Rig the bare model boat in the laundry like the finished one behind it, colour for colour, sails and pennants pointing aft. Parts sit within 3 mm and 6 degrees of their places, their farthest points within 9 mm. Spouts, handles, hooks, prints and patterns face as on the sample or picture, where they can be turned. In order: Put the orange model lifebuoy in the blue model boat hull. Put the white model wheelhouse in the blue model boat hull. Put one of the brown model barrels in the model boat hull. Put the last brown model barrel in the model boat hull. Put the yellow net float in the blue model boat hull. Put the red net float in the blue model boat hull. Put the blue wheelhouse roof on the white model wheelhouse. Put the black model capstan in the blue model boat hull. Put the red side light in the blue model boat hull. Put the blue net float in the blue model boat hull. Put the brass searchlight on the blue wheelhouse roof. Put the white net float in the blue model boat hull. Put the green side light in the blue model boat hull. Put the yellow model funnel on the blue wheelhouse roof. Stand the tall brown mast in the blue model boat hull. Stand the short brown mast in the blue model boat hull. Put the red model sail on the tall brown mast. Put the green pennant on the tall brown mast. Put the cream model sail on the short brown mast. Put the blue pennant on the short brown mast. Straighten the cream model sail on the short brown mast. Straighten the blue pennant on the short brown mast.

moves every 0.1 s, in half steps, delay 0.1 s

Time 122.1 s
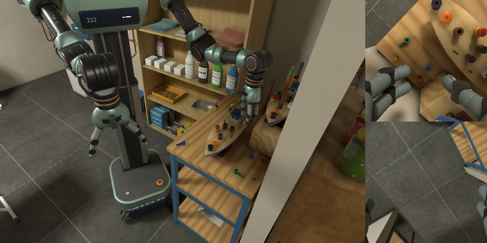C538 R448608359500600500593500537126t500425646i512574647m488574647e407569422 L559629421499600500488500599038t500529645i512473647m488473646e518582486

B527477500
B514488501
hold
hold
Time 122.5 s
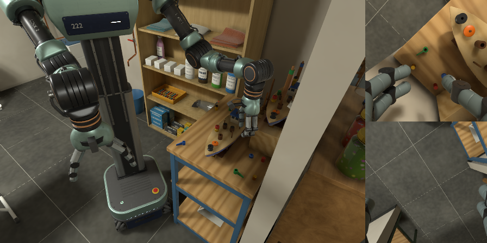C538 R442608340500600501593500538126t500425646i512574647m488574647e402569408 L553629403500600501488499599038t500529645i512473647m488473646e513582473

hold
hold
L497500492
hold
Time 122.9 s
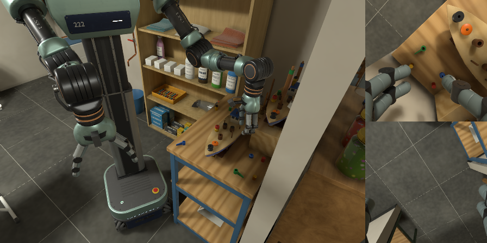C538 R443607343500600500593501538126t500425646i512574647m488574647e403569408 L554629406499600500488500599038t500529645i512473647m488473646e513582473

hold
hold
hold
hold
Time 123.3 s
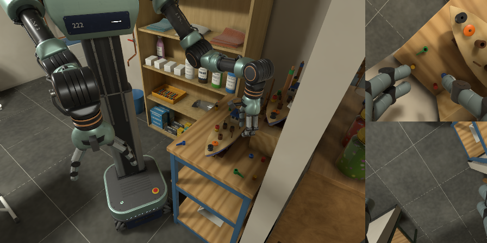C538 R443608341500600500593500538126t500425646i512574647m488574647e402569407 L554629404499600500488500599038t500529645i512473647m488473646e513582472

hold
R496504498 L496504498
R496514498e499512496 L496512498e500514493
R496526501e499526496 L496524501e501528494
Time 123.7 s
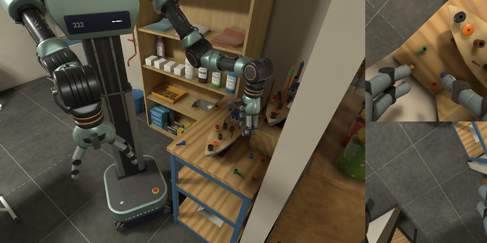C538 R443608342500600500593500538126t500425646i512574647m488574647e402569407 L554630404499600500488500599038t500529645i512473647m488473646e513582472

R497534502e500536497 L497534502e499538496
R498542504e500538497 L500542503e499540496
R498554504e499544498 L498554504e496544495
R497548502e498540497 L497546502e498542494
